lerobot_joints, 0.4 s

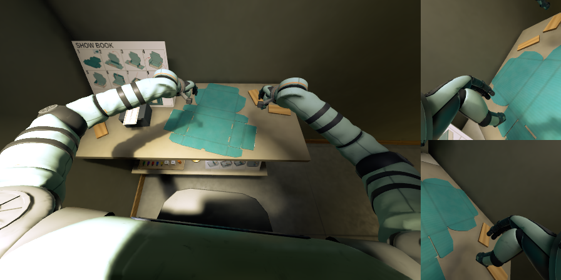R joints 45 44 -40 102 51 -82 71, 567 -172 137, 13 2 -99, 98 11 13, 40, tips 13 14 104, 18 65 105, 4 67 105. L joints 57 49 -57 96 56 -63 64, 580 140 125, 12 -5 -99, -94 31 -13, 40, tips 13 -14 104, 18 -65 105, 3 -67 105. Torso joints 274. Base. Head 6 56. Camera 111 7 603, 47 5 -88, 10 -100 -1
{"right_j1.pos": 45.1, "right_j2.pos": 44.0, "right_j3.pos": -40.0, "right_j4.pos": 102.5, "right_j5.pos": 51.5, "right_j6.pos": -81.8, "right_j7.pos": 71.2, "right_grip.pos": 49, "right_thumb_x.pos": 13.0, "right_thumb_y.pos": 13.6, "right_thumb_z.pos": 104.4, "right_index_x.pos": 17.6, "right_index_y.pos": 64.8, "right_index_z.pos": 105.5, "right_middle_x.pos": 3.5, "right_middle_y.pos": 67.1, "right_middle_z.pos": 105.2, "left_j1.pos": 56.7, "left_j2.pos": 48.6, "left_j3.pos": -56.9, "left_j4.pos": 96.2, "left_j5.pos": 55.5, "left_j6.pos": -62.7, "left_j7.pos": 63.6, "left_grip.pos": 50, "left_thumb_x.pos": 12.9, "left_thumb_y.pos": -13.7, "left_thumb_z.pos": 104.5, "left_index_x.pos": 17.7, "left_index_y.pos": -65.3, "left_index_z.pos": 105.4, "left_middle_x.pos": 3.5, "left_middle_y.pos": -67.1, "left_middle_z.pos": 105.2, "t1.pos": 273.8, "forward.pos": 0.0, "left.pos": 0.0, "turn_left.pos": 0.0, "pan.pos": 5.5, "tilt.pos": 56.3}

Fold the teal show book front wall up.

{"right_j1.pos": 48.8, "right_j2.pos": 33.7, "right_j3.pos": -44.6, "right_j4.pos": 85.7, "right_j5.pos": 39.2, "right_j6.pos": -67.0, "right_j7.pos": 64.3, "right_grip.pos": 49, "right_thumb_x.pos": 12.4, "right_thumb_y.pos": 13.5, "right_thumb_z.pos": 103.9, "right_index_x.pos": 17.6, "right_index_y.pos": 65.7, "right_index_z.pos": 105.2, "right_middle_x.pos": 3.5, "right_middle_y.pos": 66.3, "right_middle_z.pos": 104.9, "left_j1.pos": 61.0, "left_j2.pos": 42.1, "left_j3.pos": -61.2, "left_j4.pos": 70.8, "left_j5.pos": 64.7, "left_j6.pos": -38.7, "left_j7.pos": 31.9, "left_grip.pos": 50, "left_thumb_x.pos": 13.0, "left_thumb_y.pos": -12.5, "left_thumb_z.pos": 103.9, "left_index_x.pos": 17.7, "left_index_y.pos": -65.5, "left_index_z.pos": 105.1, "left_middle_x.pos": 3.5, "left_middle_y.pos": -66.2, "left_middle_z.pos": 104.8, "t1.pos": 273.3, "forward.pos": 0.1, "left.pos": 0.1, "turn_left.pos": 0.0, "pan.pos": 5.5, "tilt.pos": 56.2}
